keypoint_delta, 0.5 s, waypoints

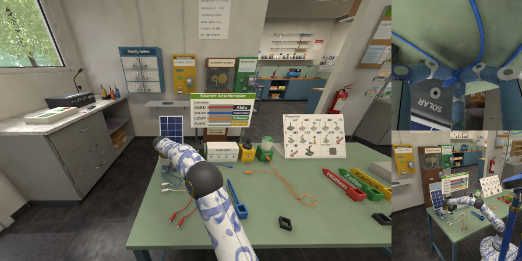R -158 545 621, 0 89 45, -99 5 -9, 9, tips 0 -15 132, 9 7 131, -7 8 131. Base. Camera 1328, 0 45 90, 100 0 0

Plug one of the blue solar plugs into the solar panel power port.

R501498506492499504509498505t500505498i497496497m502495497 B500500500
